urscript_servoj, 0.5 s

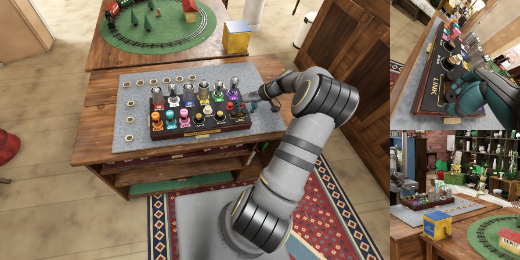R joints 42 44 14 88 34 55 -113, 497 -143 91, 1 0 -100, 50 86 0, 32, tips 13 17 104, 18 62 105, 3 61 105. Torso joints 519. Base. Head -9 56. Camera 10 147 724, 55 -8 -83, -15 -99 0
servoj([0.7283, 0.7640, 0.2418, 1.5280, 0.5986, 0.9675, -1.9701])
rq_move(155)
set_thumb([0.013, 0.017, 0.104])
set_index([0.018, 0.062, 0.105])
set_middle([0.003, 0.061, 0.105])
set_torso([0.519])
set_base([0.000, 0.000, 0.0000])
set_head([-0.1502, 0.9803])

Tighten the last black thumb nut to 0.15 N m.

servoj([0.6382, 1.0179, 0.2724, 1.0749, 0.2895, 1.4663, -2.2632])
rq_move(238)
set_thumb([0.013, 0.024, 0.104])
set_index([0.017, 0.052, 0.105])
set_middle([0.003, 0.049, 0.106])
set_base([0.000, 0.000, -0.0001])
